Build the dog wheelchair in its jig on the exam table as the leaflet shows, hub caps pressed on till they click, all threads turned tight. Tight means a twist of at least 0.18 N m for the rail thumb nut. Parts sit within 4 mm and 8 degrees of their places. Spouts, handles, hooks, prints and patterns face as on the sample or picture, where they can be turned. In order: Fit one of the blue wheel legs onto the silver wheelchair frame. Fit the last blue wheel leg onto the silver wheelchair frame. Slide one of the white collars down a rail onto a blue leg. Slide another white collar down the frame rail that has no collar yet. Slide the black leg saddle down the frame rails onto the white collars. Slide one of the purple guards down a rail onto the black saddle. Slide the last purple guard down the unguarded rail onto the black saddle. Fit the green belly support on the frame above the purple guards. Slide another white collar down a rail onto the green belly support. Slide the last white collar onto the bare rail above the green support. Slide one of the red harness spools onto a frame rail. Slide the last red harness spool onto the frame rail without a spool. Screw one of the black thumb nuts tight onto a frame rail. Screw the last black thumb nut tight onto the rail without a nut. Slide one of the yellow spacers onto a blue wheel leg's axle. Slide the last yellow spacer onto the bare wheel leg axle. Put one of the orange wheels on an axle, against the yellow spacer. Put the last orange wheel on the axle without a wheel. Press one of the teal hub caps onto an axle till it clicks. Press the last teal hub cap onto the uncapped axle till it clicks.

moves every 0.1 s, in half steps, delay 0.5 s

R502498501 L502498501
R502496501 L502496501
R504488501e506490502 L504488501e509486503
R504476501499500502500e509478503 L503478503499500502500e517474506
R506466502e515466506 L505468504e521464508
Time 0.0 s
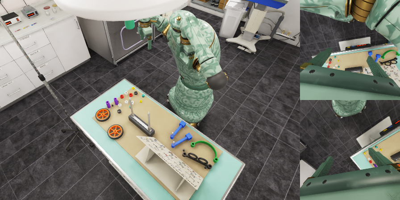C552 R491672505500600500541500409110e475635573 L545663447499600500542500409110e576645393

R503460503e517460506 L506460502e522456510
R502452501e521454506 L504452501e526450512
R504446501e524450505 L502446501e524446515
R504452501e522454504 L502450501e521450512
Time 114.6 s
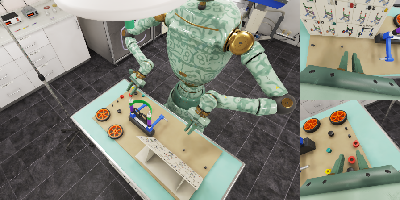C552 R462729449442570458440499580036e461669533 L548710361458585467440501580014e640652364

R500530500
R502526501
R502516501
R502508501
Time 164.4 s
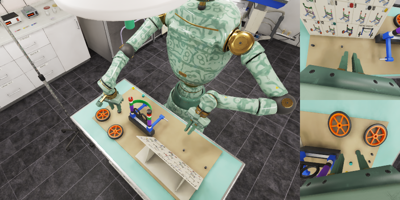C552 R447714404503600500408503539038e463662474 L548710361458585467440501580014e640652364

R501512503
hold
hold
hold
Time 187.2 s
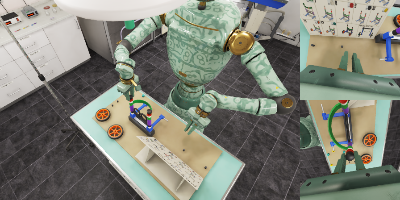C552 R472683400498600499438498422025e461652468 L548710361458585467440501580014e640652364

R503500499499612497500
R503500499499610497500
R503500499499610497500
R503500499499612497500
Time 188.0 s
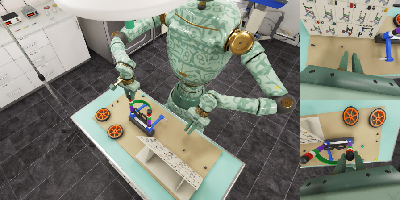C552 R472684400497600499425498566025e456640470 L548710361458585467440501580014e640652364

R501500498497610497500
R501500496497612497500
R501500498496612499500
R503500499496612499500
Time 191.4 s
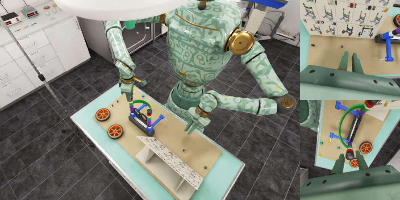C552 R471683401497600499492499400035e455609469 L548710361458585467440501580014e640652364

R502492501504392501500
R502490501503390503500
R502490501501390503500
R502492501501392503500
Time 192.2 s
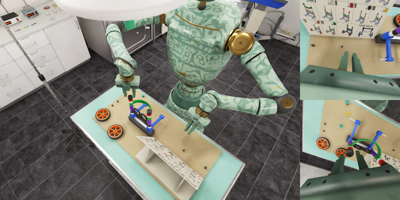C552 R471679400497600499600503498035e453619470 L548710361458585467440501580014e640652364

R501492503502392501500
R501490503501392503500e505530498
R502490501501390503500
R502492501501396503500
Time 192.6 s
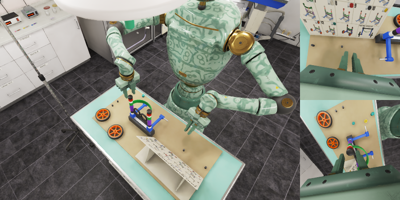C552 R472677400497600499571503570035e453624470 L548710361458585467440501580014e640652364

R501496503501436503500
hold
R500498500500498500500
R500498500500500500500
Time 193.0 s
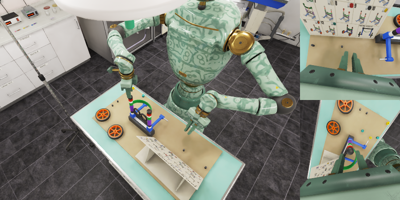C552 R472675400498600499498501600035e454630470 L548710361458585467440501580014e640652364

hold
L499498504500500500515
L483502522499500502500
L465506543
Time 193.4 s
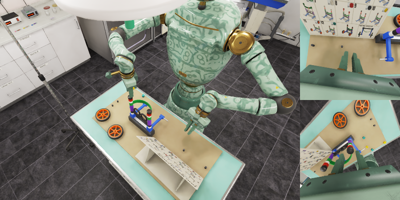C552 R472674400497600499460499592035e455633469 L548710361458585467440501580014e640651364

L447510563497500503500
L435512578496500505500
L428512584495498507500
L428512586495498507500
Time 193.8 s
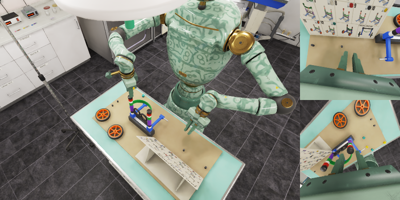C552 R472674400497600499460499592035e455633469 L547710362458585467440501580028e640652364

L428512586495500507500
L428512586495500507500
L428512586493500506500
L428514586495500507500
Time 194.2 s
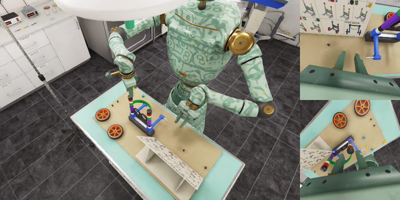C552 R472674400497600499460499592035e455633469 L535712376456583465440501580029e628664366

L429516589495502507500
L431516590495502507500
L435516589495500507500
L434518591495500507500
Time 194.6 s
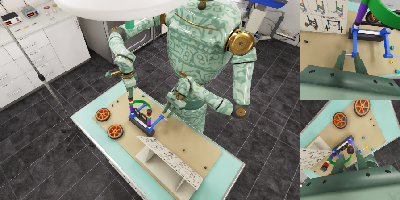C552 R472674400497600499460499592035e455633469 L519715394452579462439501579029e609679375

L433522588495502507500
L432524581495502507500
L435522566497502508500
L442522547498502506500
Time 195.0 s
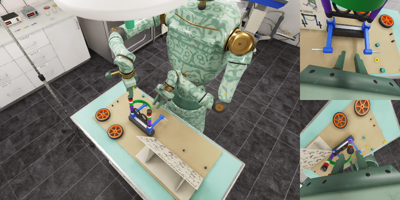C552 R472674400497600499460499592035e455633469 L504718413448575459439501579029e592688390

L452526521499502504500
L464530499
L480522490
L494510493
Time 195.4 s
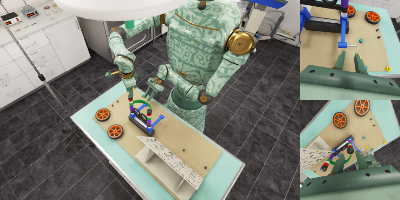C552 R472674400497600499460499592035e455633469 L490723431445571456439501579029e577690406

hold
L500500500
L500500500
hold
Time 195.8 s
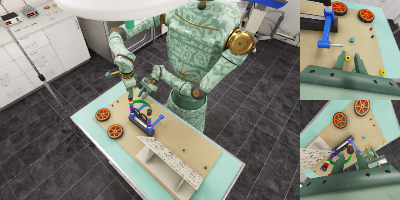C552 R472674400497600499460499592035e455633469 L480728435443569456440501580029e567687412

L502502501
L503514499
L501526498
L501528498
L502524501
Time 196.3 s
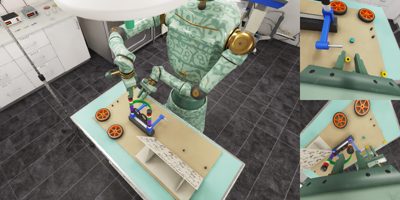C552 R472674400497600499460499592035e455633469 L480729434443569456440501580029e567686412

L502516501
L500508500
hold
hold
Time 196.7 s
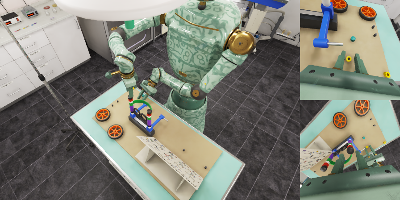C552 R472674400497600499460499592035e455633469 L480733434443569456440501580029e567687412

L501498503500500500471
hold
hold
L500500500
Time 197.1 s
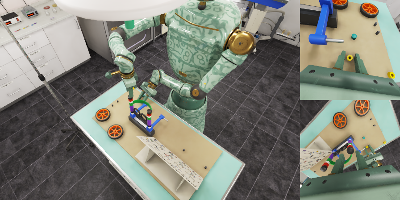C552 R472674400497600499460499592035e455633469 L480736434443569456440501580029e567687412

hold
hold
R497506526499500504493 L503478499e500498489
R492512557497502508500 L508458496503500503500e505500481
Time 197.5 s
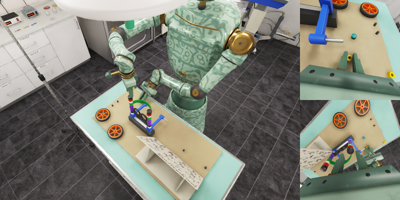C552 R472674400497600499460499592035e455633469 L480736434443569456440501580016e567687412

R487524582496504511500 L518460492509498505500
R486536595495504513500 L533474485514496509500
R487550598496504516500 L548488473520494514500
R489560594496504516500 L557494466527494519500
R490568590496504518500 L561496461531494520500
R491574586496504518500e499550583 L561492456531492520500
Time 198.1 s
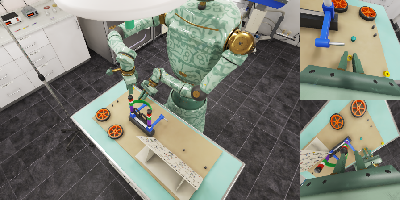C552 R471676408493600498461500592028e452634474 L481731434442569458440498580016e567687410

R492576585496504518500e506552583 L559490451531492520500
R493576583496504518500 L557490451532492518500
R493576583496506518500 L555490450532492518500
R492574580494506517500 L554490452531492520500
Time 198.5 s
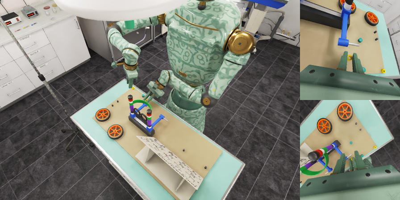C552 R468687428482598494464499593028e446640493 L492728428435569467439478576016e579689400

R492574580494504517500 L552490451531492520500
R493570576496504518500 L553492449531492520500e587456462
R494556562496504516500 L550494450531492520500
R495538543497502509500 L550496452531492520500
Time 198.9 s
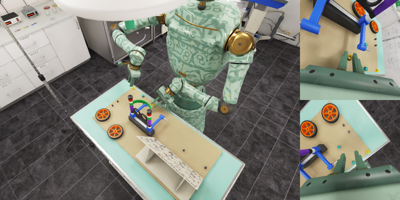C552 R466704446469595491467498594028e446650511 L504726417428566480439453564016e598687385

R498520523498500506500 L547498453531490520500
R499506508499500502500 L544500456531490520500
L539502457531490520500
L535502457531490520500
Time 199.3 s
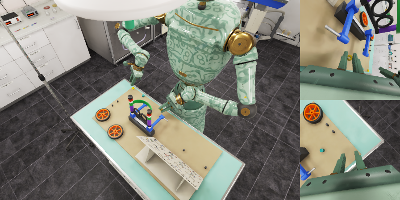C552 R465719462458590488470498595028e451655528 L515724407419558489444432547016e618679376

L527500461531490520500
L520500463529490519500
L511500464529490519500
L505500463527490519500
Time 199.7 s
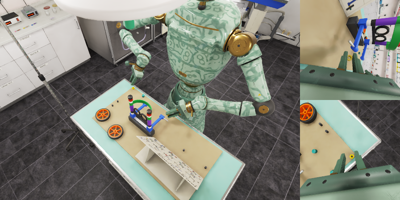C552 R465723467455588487471499596028e453656533 L525724397412548496453416525016e635672375

L497498467525490518500
L491498473522490515500
L484496486517492513500
L482496498510494508500
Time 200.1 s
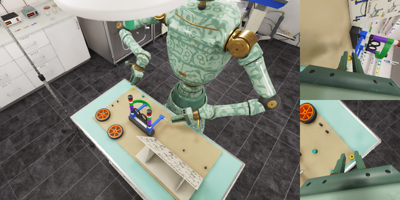C552 R465723466455588487471499596028e453656533 L530725389407536499464407502016e646674385

L484498503505498504500
L490498503
L497498503
hold
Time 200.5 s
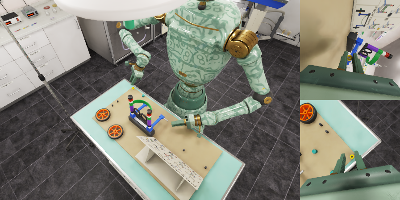C552 R465723466455588487471499596028e453656533 L529725382403525498475405482016e648682398

hold
hold
hold
R500500500
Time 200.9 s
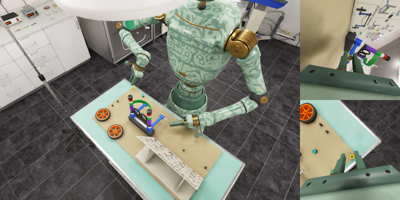C552 R465723466455588487471499596028e453656533 L527725383403523498478405479016e645685400

hold
hold
L488500510
L477500521502498501500
L483500517
hold
L500498500
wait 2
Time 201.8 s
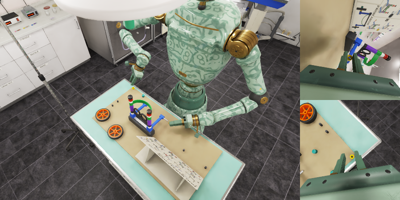C552 R465723466455588487471499596028e453656533 L526725384403523498478405479016e644685400

hold
L490500511
L477500521
L475498523
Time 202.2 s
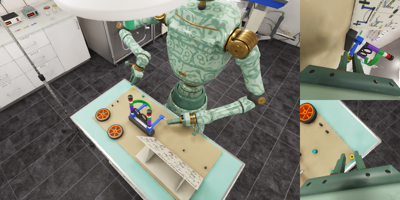C552 R465723466455588487471499596028e453656533 L524725386403522497479405478016e643686401

L480498520
L489498513
hold
hold
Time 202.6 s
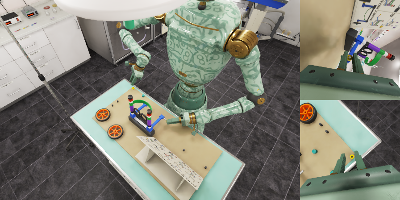C552 R465723466455588487471499596028e453656533 L522725387403522497479405478016e642686401

L500500500500502500511
hold
hold
hold
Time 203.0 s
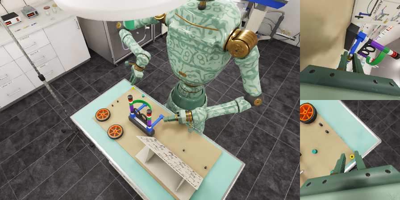C552 R465723466455588487471499596028e453656533 L518725391403522497479405478016e639688401

hold
hold
R499502502497500508500 L521496495497500497500
R500506500497500514500 L540492489494502493500
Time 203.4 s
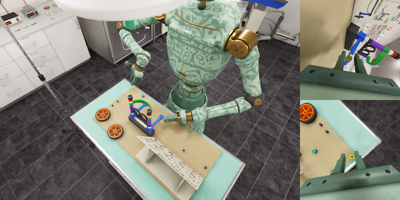C552 R465723466455588487471499596028e453656533 L518725391403523498479405478027e639688400

R504508500496500518500 L540490489488506491500
R502514501493500519500 L525490490483508487500
R499526502494500515500 L512490492480510484500
R499532502 L507492494479510482500
R502526501 L505492493477512481500
L505492491477512481500
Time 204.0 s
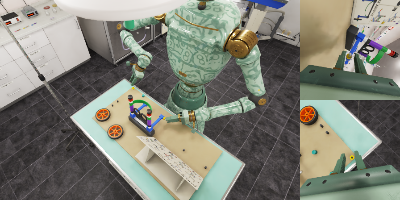C552 R465723466449585486471498596028e453658533 L524724389403526498475405482027e643685398

R500502500 L505492491476512478500
L507492494478512479500
L507494494483510483500
L504496495487506489500
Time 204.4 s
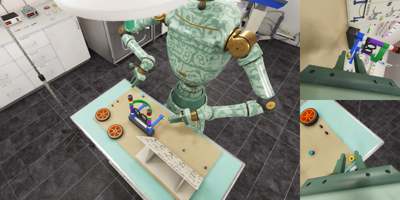C552 R465729467442580484471499596028e456663532 L526722388407536500464407498027e644674383

L503498499493504495500
hold
hold
hold
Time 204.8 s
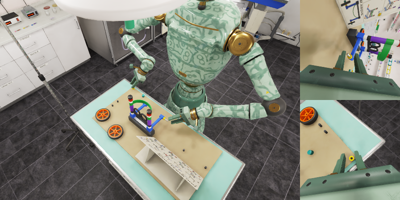C552 R465730466443580483471499596028e456663531 L527720385413549500451414517027e638661368

R500514500
R500526500
R502530501
R501524503
R501516503
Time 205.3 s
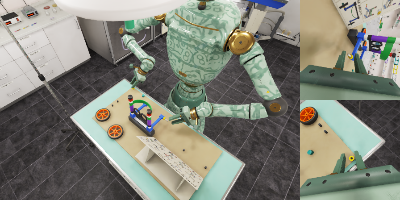C552 R465730466443580483471499596028e456663531 L528720385415552500449417521027e636658365

R500508500
hold
hold
R500498500500500500472
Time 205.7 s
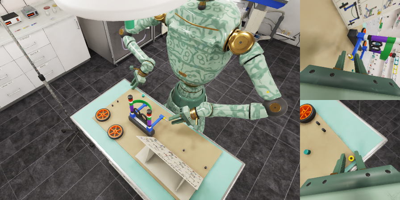C552 R465734466442580483471499596028e457665531 L528720385415552500449417521027e636658365

hold
hold
R502500501
hold
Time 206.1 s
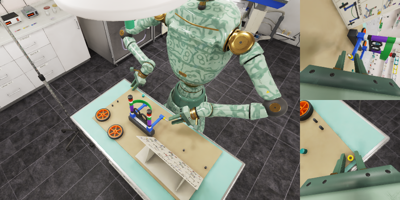C552 R465737466443580483471499596028e457665530 L528720385415552500449417521027e636658365

hold
hold
R500478500 L501496498494502493500
R501458498496500499500 L502494494487506489500
R502460490492500493500 L505492493480510484500
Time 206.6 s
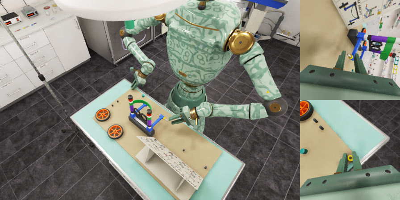C552 R465736466443580483471499596015e457665530 L528720385415552500449417521027e636658365

R506478485486500486500 L505492491475512480500
R508492477480500480500 L506490489474512478500
R508498473476500474500 L505488491474512478500
R509498469474498473500 L508488490474514478500
R511498470474498473500 L506490489475514476500
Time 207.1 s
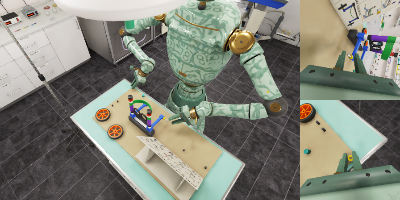C552 R465732466443580483471500596015e457664531 L528719384417556499446420526027e634655363

R511498470472498471500e492470516 L506490489475514476500
R509498469472498471500 L508488490474512478500
R511498470472498471500 L509488488472512477500e462472486
R511496470472500473500 L507488488472512477500
